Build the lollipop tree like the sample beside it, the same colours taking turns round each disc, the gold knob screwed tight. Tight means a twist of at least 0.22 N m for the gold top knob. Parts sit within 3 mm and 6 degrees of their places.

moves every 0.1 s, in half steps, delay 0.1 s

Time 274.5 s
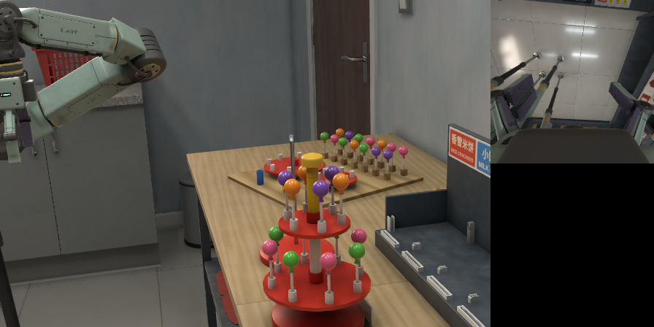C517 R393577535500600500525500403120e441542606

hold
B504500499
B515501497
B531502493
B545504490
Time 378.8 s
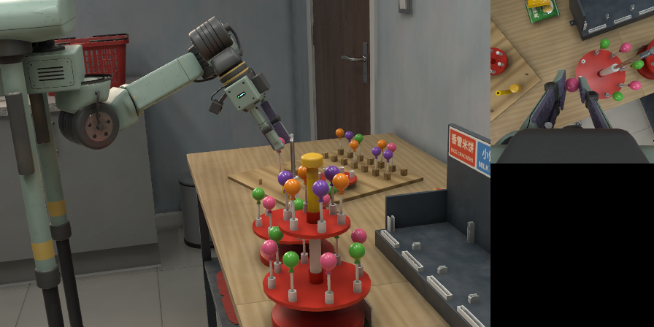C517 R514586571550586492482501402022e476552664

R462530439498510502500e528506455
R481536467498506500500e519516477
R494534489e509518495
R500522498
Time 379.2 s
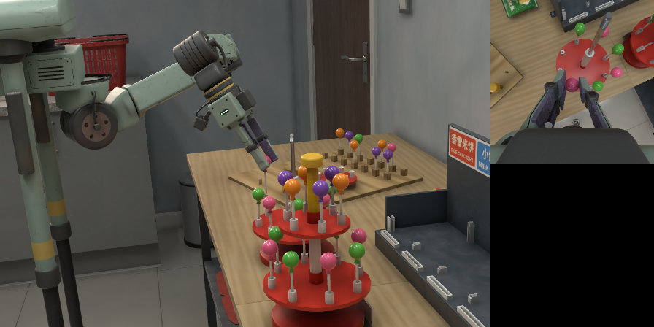C517 R506592557549586488475500403022e482552654

R500508500
hold
hold
R502512502
R502524502498500500500
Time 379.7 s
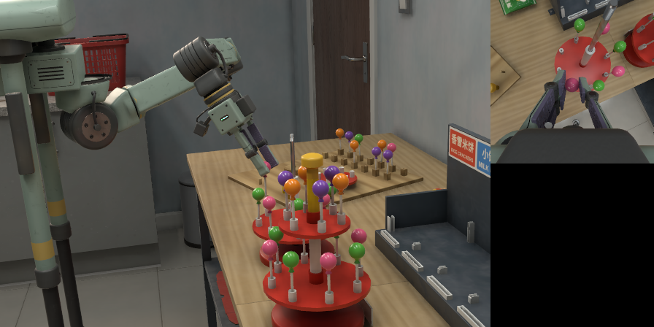C517 R506594557549586487475500403022e482553655

R502532502
R500530500
R500528500
R500522500
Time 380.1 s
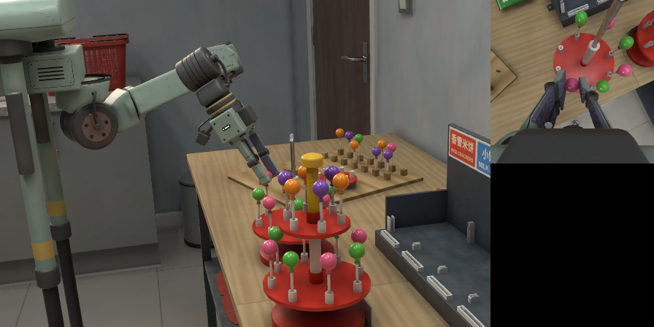C517 R506600558549586486475499403022e482556656

R500514500
hold
hold
hold
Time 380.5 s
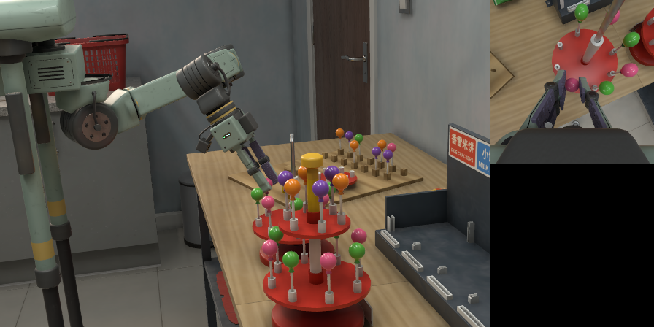C517 R506603557549586486475499403022e483557656

R500500500500500500510
hold
hold
hold
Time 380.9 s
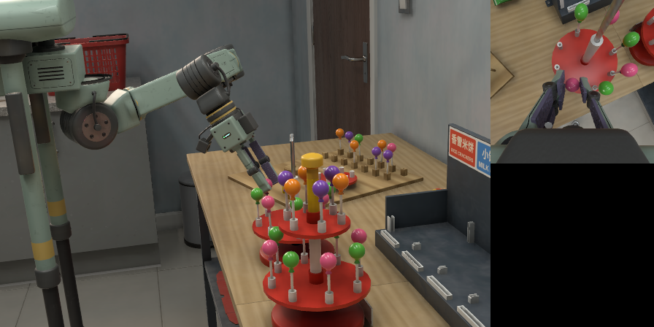C517 R506603557549586486475499403030e483557656

hold
hold
R500488500
R500468500
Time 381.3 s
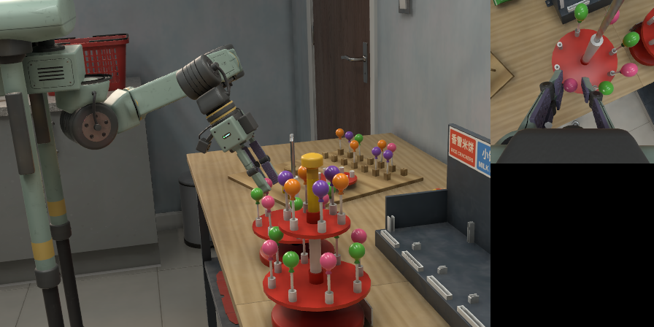C517 R506603557548586486475499403033e483557656

R507454509500498500500
R517452522500496500500
R535458543500492500500
R552466565500488500500
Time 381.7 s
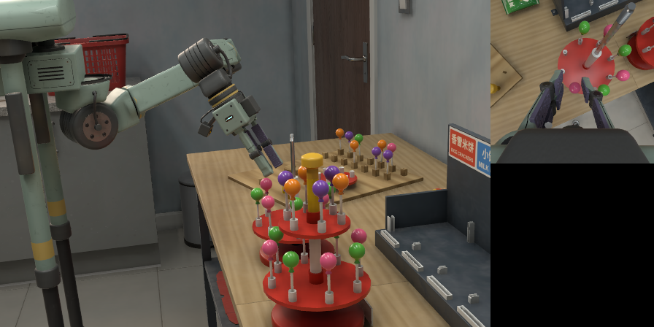C517 R507595559549586487476499403033e481554657

R563474581500484500500e471510551
R568480589500482500500e469514551
R568486587502484500500e470510545
R570488588502484500500e472510541
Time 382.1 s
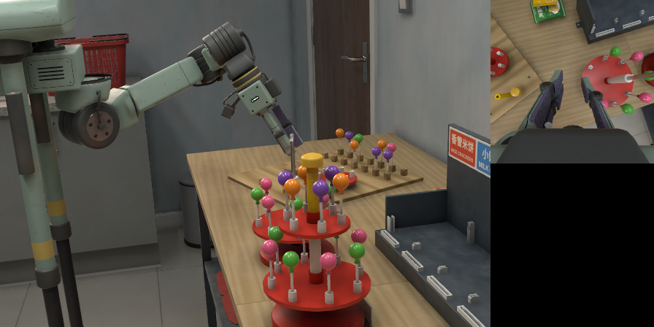C517 R521589577550587493488499401033e475555667

R570490588500482500500
R571494590500482500500
R571496590502482500500
R570496588502482498500
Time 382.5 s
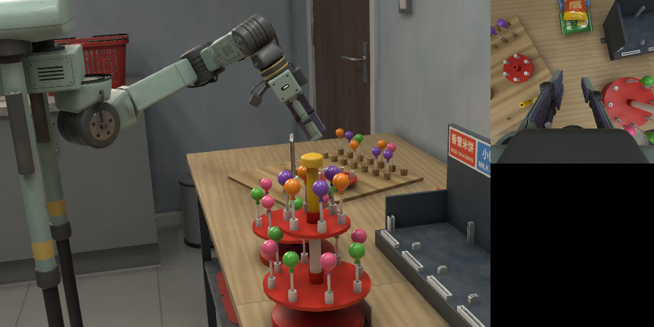C517 R536587596549587499500499400033e470557675

R568498587502484498500
R570500588500484500500
R570500588500482500500e495512509
R568502587500482498500
